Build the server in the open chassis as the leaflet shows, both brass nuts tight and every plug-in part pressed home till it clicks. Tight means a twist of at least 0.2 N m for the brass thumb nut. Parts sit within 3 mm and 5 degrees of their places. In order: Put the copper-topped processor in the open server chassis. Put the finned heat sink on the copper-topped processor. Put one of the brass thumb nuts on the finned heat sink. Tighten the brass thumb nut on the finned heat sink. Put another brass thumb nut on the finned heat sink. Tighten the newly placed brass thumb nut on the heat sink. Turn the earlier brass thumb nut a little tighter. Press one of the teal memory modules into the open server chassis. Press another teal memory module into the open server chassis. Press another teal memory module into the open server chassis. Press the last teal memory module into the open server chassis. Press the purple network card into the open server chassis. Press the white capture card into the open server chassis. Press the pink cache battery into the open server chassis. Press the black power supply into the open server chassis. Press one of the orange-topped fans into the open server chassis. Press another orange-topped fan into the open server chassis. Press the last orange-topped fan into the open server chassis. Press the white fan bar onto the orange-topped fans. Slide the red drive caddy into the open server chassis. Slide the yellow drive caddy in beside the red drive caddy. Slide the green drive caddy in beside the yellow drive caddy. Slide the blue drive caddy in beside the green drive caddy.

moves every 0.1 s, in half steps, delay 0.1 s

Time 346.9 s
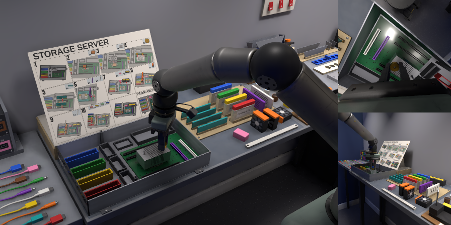C535 R509690479500600499472499404023e564586424

hold
R500500500
hold
hold
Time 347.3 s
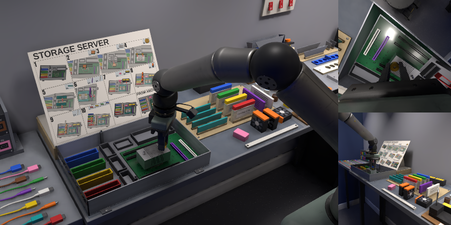C535 R509690479500600499471499404023e564586424

hold
R500500500500500500510
hold
hold
hold
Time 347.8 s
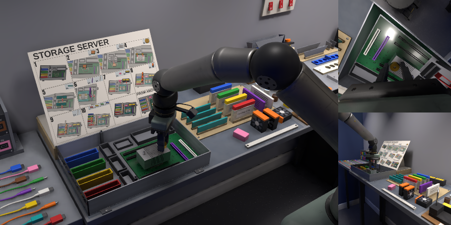C535 R509690480500600499471499404033e564586424

R500502500500496500500
R500502500500462500500
R498504501500418500500
R499502503500398500500
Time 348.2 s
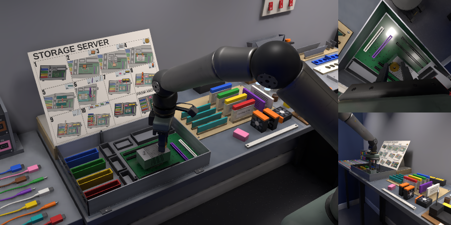C535 R509690479500600499492499400033e565586425

R500500500500394500500
R500500500498392501500
R500500500498390501500
R500500500498392501500
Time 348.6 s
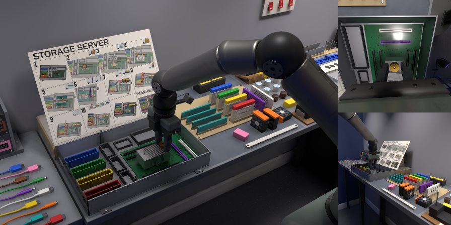C535 R509691480501600499568499427033e568584432

R502500499500394500500
R500500500500392500500
R500500500498392501500
R500500500498392501500
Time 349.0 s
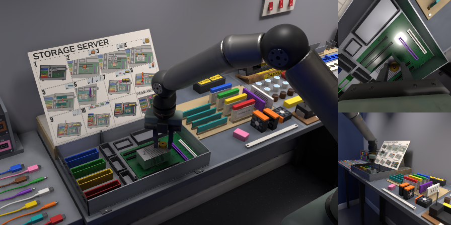C535 R509690479501600500600499502033e572582439

R500500500498392501500
R500500500498392501500
R500498500500392500500
R500498500500392500500
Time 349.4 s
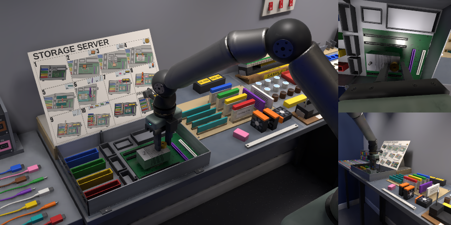C535 R509690480501600499565500576033e576582446

R500500500498392501500
R501502502498394501500
R500500500498392501500
R499500498498392501500
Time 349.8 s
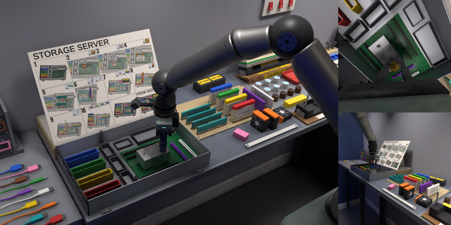C535 R509690480501600499488501599033e579582453

R500500500500392500500
R500500500500392500500
R500500500498392501500
R500500500498392501500
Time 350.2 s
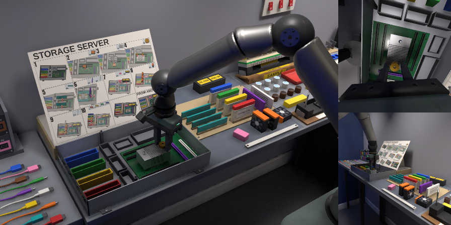C535 R509690479501600499418501557033e582584460

R500500500498392501500
R500500500499392503500
R500500500499392503500
R502502499500392500500
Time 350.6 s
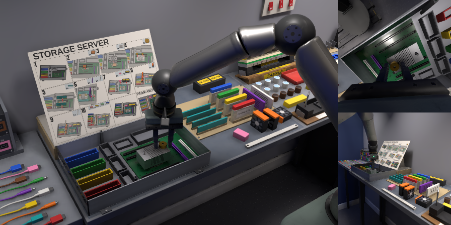C535 R509690480500600499403500477033e586586467

R500502500500392500500
R500500500498392501500
R500498500498396501500
R500500500498430501500
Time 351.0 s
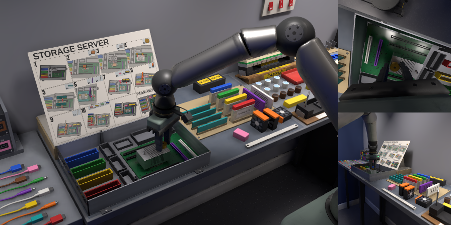C535 R509690480501600499452500412033e589590474

R500500500500474500500
hold
hold
R500502500500502500480
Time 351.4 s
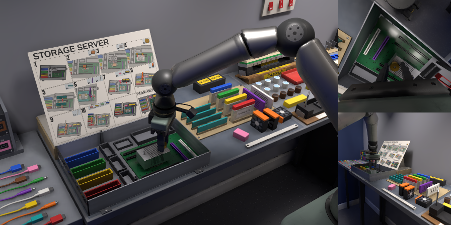C535 R509690480501600500472500404033e590592476

hold
R500500500500500500500
hold
R500500500500502500500
R500500500500538500500
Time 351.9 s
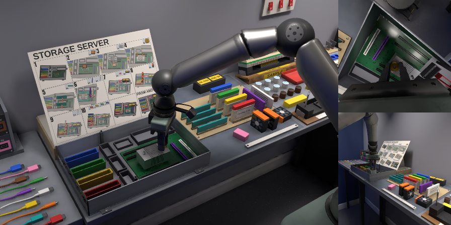C535 R509690479501600499471500404023e590592476

R500500500500582500500
R500500500502602499500
R500500500502608499500
R501500502501608497500
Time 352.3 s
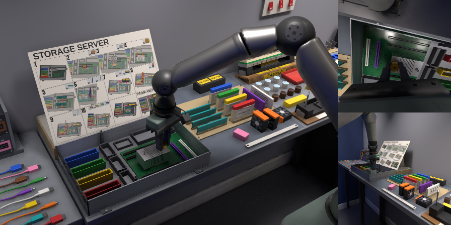C535 R509690479500600499428500431023e588589472

R501500502501608497500
R501500502501608497500
R501500502501608497500
R501500502501608497500
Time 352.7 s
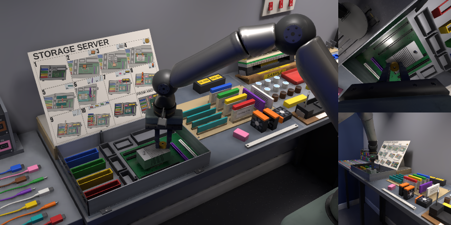C535 R509690479500600499400500508023e585585465

R501500502501608497500
R501500502501608497500
R501500502500608496500
R501500502500608496500
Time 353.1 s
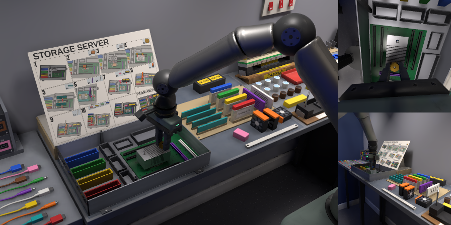C535 R509690479499600499439500579023e582583458

R503500501501608497500
R503500501501608497500
R503502501501608497500
R503502501501608497500
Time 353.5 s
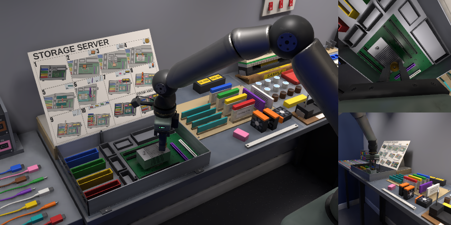C535 R509690480500600499519501598023e578582451

R502502499501608497500
R502502499501608497500
R502502499501608497500
R502502499501606497500
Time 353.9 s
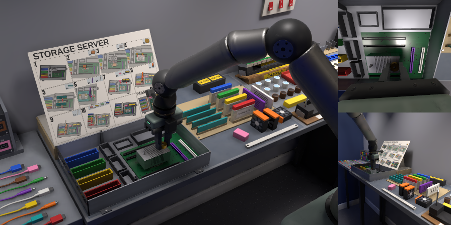C535 R509690480500600500586500552023e575581444

R502502499501608497500
R502502499499608498500
R500502500499608498500
R500502500501608497500
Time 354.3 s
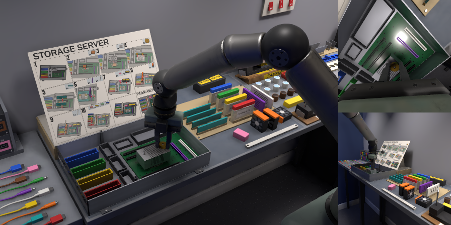C535 R509690480500600500596500471023e572582438

R500502500501608497500
R500502500499608498500
R500502500499608498500
R500502500501606497500
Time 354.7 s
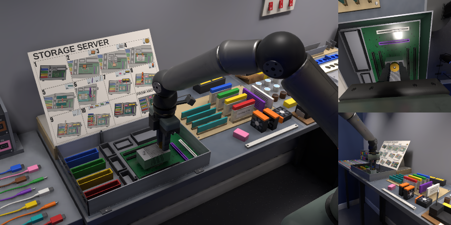C535 R509690480500600500542500409023e568584431

R500502500501604497500
R500502500499570498500
R500502500499526498500
hold
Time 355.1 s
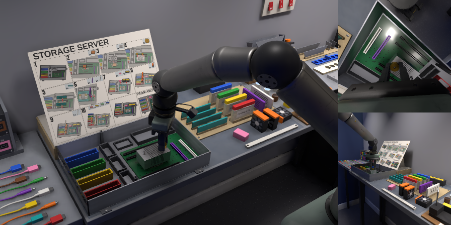C535 R509690479500600499473500404023e565586425

R500502500500500500500
hold
hold
R500502500500500500510
hold
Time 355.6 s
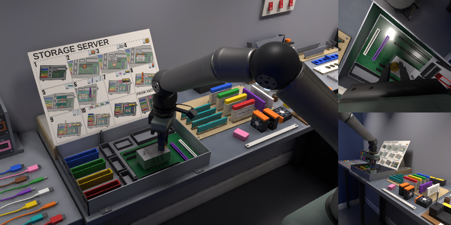C535 R509690479500600499471500404024e564586425

R500500500500496500500
R500498500500462500500
R500500500500420500500
R499500503498398501500
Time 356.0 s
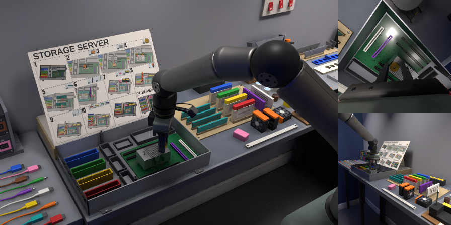C535 R509691479501600500492500400033e565586426

R500498500498392501500
R500498500500392500500
R500500500500392500500
R500500500498392501500
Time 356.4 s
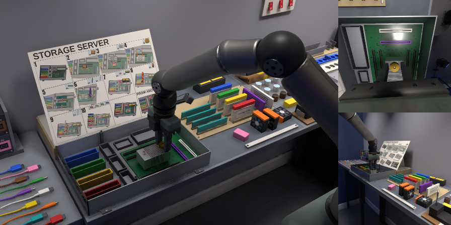C535 R509690479501600500568499427033e569583433

R500500500498392501500
R500500500498392501500
R500500500498392501500e512496525
R500500500498392501500
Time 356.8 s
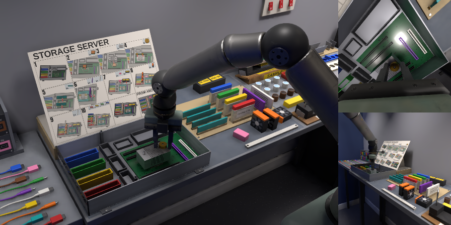C535 R509690480501600499600499502033e572582440

R500500500500392500500
R501500502500392500500
R500500500498392501500
R500500500498392501500
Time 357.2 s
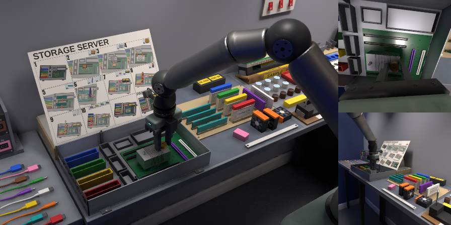C535 R509690480501600500565500576033e575581446

R500500500498392501500
R500500500500394500500
R500500500500394500500
R500500500498392501500
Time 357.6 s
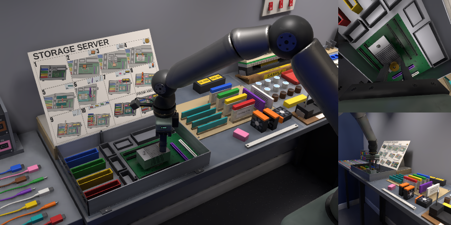C535 R509690480501600500488500599033e579582453

R500500500498392501500
R500500500498392501500
R500500500498392501500
R500500500501392502500
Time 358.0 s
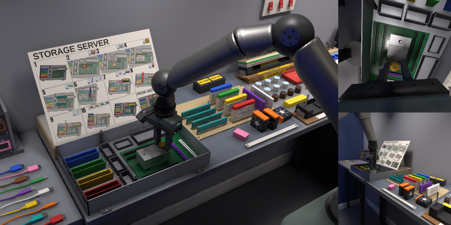C535 R509690480501600499418501557033e582584460

R500500500501392502500
R502500499498392501500
R500500500498394501500
R500500500500392500500
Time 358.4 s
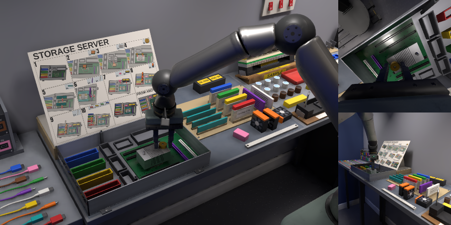C535 R509690480500600499403500477033e586586467

R500500500500392500500
R500500500498392501500
R500500500498396501500
R500500500498430501500
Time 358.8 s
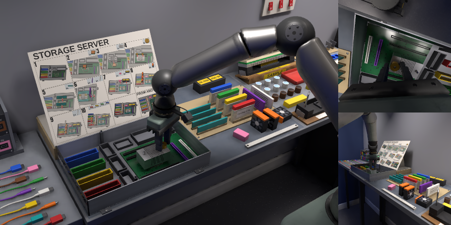C535 R509690480501600499451500413033e589590473

R500500500500474500500
hold
R499500498500500500500
hold
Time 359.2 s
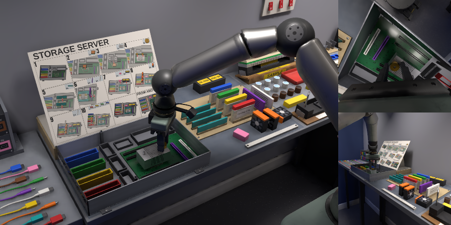C535 R509690480501600500471500404033e590592476

R500500500500500500480
hold
hold
hold
R500500500500504500500
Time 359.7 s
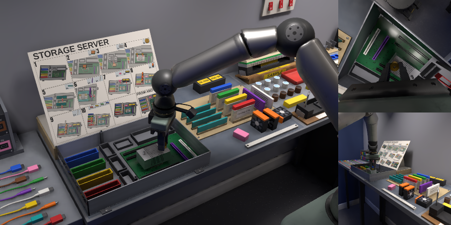C535 R509690479501600499472500404023e590592476

R500500500500538500500
R500502500500582500500
R500502500502604499500
R500502500502608499500
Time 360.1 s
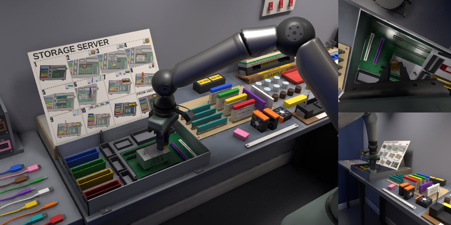C535 R509690479500600499443500418023e589590473

R500502500501608497500
R501502502501608497500
R501502502501608497500
R501502502501608497500
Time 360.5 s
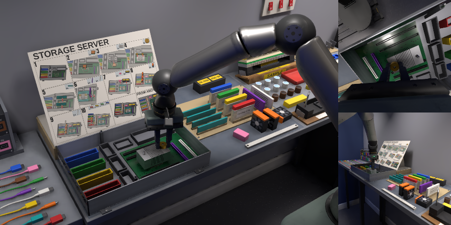C535 R509690479500600499401500487023e586586467

R500502500501608497500
R501502502501608497500
R501502502501608497500
R501502502500608496500
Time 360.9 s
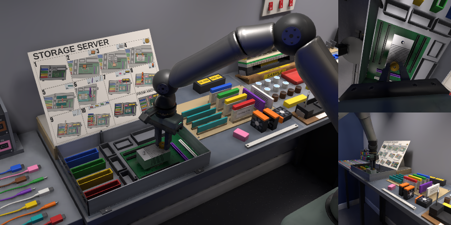C535 R509690479499600499424500565023e583583460

R501502502500608496500
R500502500501608497500
R500502500501608497500
R500502500501608497500
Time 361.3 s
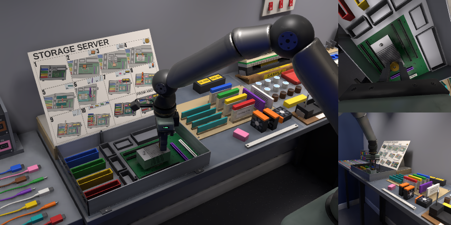C535 R509690479500600499498501600023e579582453

R501502502501608497500
R500502500501606497500
R500502500501608497500
R500502500502608499500
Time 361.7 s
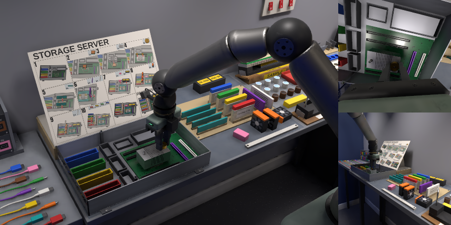C535 R509690480500600499573500569023e576581446

R500502500502608499500
R500502500501608497500
R500502500501608497500
R500502500501608497500
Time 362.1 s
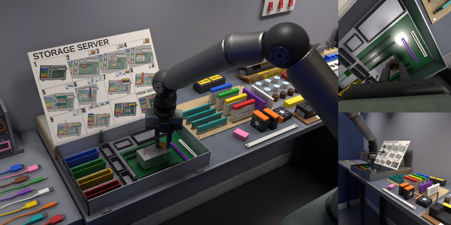C535 R509690480500600499600500492023e572582439

R500502500501606497500
R500502500501606497500
R500502500501608497500
R500502500501608497500
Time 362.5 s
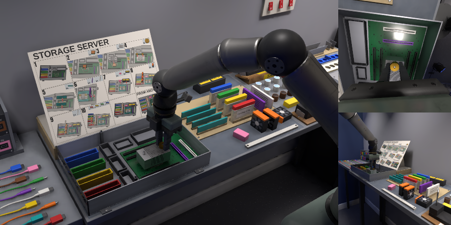C535 R509690480500600499561500421023e569583433

R500502500501608497500
R500502500501606497500
R500502500501570497500
R500502500499526498500
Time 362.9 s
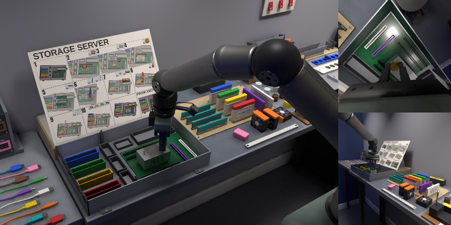C535 R509690479500600499483499402023e565586426

hold
R500502500500500500500
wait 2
R500502500500500500512
hold
